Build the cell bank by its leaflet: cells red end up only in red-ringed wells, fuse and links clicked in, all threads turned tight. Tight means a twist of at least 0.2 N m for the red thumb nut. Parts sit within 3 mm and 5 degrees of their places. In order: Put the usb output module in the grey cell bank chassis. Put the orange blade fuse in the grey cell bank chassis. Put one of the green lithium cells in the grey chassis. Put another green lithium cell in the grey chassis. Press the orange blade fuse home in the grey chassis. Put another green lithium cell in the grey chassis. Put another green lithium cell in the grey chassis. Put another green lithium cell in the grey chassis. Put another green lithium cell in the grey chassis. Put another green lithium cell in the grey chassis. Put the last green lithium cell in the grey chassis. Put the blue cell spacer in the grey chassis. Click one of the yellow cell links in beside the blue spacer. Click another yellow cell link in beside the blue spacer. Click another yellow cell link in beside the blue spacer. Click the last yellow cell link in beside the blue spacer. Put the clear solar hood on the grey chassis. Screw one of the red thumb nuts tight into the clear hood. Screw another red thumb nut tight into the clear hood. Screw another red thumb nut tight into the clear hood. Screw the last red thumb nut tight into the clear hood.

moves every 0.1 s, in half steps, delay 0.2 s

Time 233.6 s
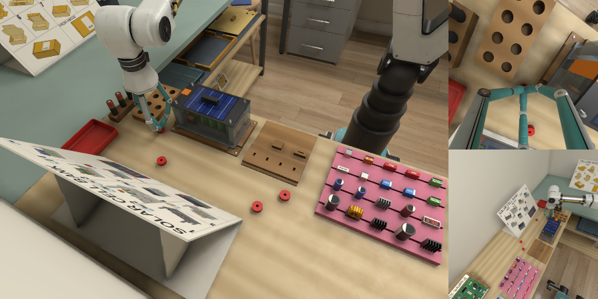C553 R443640381501600499588498453000t500497699i504504700m495503699e487564463

R504470500500486500500t500484501
R504466500500458502500
R506470499500430502500
R510478501501412504500
R510486501502420502500
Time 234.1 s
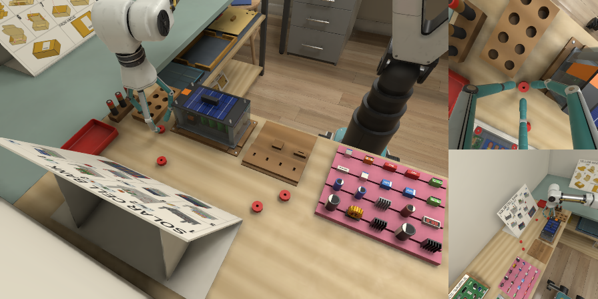C553 R443637381502600499592498460035t500476699i521512699m479512699e487563463

R508492501502448502500
hold
hold
hold
hold
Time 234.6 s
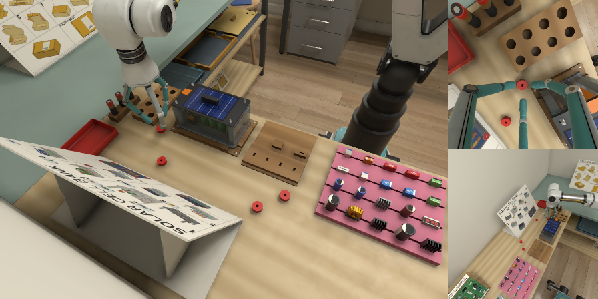C553 R444635381500600500600500504036t500476699i521512699m479512699e487563463

R500520498e497496494
R498542498
R498550498
R500542500
R502526500
hold
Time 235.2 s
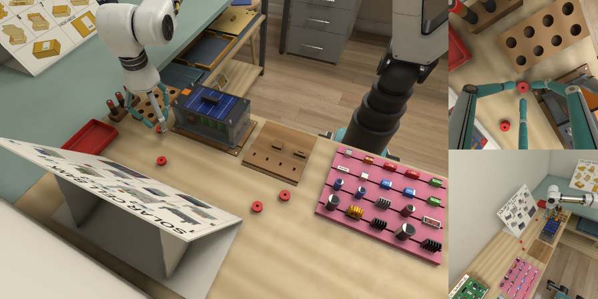C553 R444640380500600500600500505036t500476699i521512699m479512699e487563462

R504502500
hold
hold
hold
Rt500504500i496498500m504498500
